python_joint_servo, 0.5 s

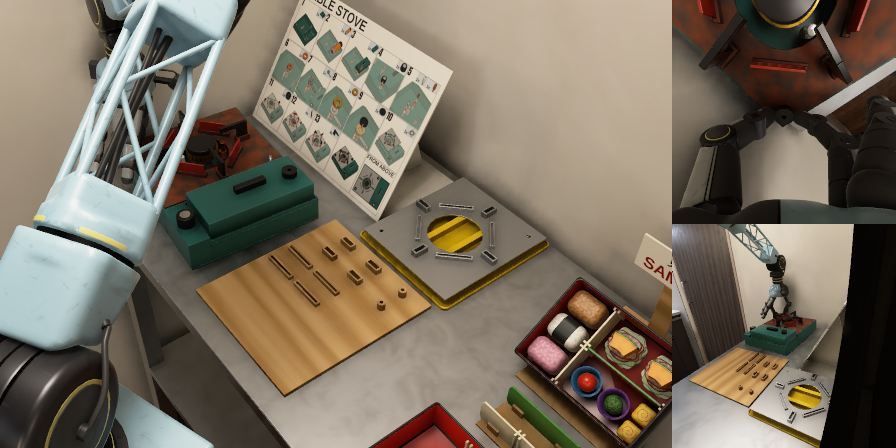R joints -12 61 45 83 -45 53 -136, 659 516 95, -1 8 -100, -92 -40 -2, 23, tips 0 -24 176, 30 111 167, 0 22 177, -30 111 168. Torso joints 589. Camera -116 -457 969, 61 41 -68, 56 -83 1
arm.servo_j([-0.216, 1.058, 0.791, 1.442, -0.779, 0.921, -2.369])
arm.gripper.move(0.023)
arm.move_thumb(0.000, -0.024, 0.176)
arm.move_index(0.030, 0.111, 0.167)
arm.move_middle(0.000, 0.022, 0.177)
arm.move_ring(-0.030, 0.111, 0.168)
torso.move(0.589)

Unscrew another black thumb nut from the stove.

arm.servo_j([-0.300, 0.994, 0.630, 1.444, -0.602, 0.850, -1.688])
arm.move_thumb(0.000, -0.022, 0.175)
arm.move_index(0.030, 0.124, 0.158)
arm.move_ring(-0.030, 0.124, 0.157)
